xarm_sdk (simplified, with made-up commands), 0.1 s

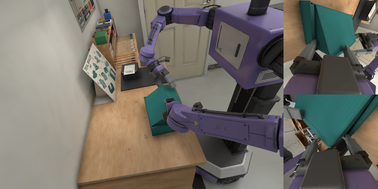R 410 -7 119, -36 62 -69, 36 -60 -72, 94. L 444 150 114, -1 -72 -70, -1 -70 72, 93. Base. Camera 552 579 642, 0 -74 -67, -98 13 -15
right.set_servo_cartesian([410.2, -7.1, 119.4, -133.9, -0.4, 30.4])
right.set_gripper_position(849)
left.set_servo_cartesian([444.4, 149.9, 113.8, 134.1, -0.1, -0.5])
left.set_gripper_position(838)
base.move(0.0, 0.0, 0.0)

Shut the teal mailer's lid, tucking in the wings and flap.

right.set_servo_cartesian([411.0, -2.4, 108.8, -137.7, -0.1, 28.5])
left.set_servo_cartesian([446.1, 150.0, 107.8, 134.0, -0.1, -0.9])
left.set_gripper_position(848)
